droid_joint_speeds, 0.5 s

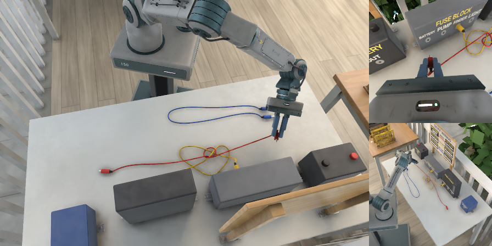R joints -50 59 40 83 -95 76 -55, 398 576 77, 78 0 -63, 1 -100 1, 13. Torso joints 531. Base. Camera 872 325 875, -48 -8 -87, -21 98 2

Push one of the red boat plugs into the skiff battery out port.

[-0.27, 0.30, 0.05, -0.64, -0.14, -0.22, -0.54, 1.00, 0.000, 0.000, 0.000, 0.000]
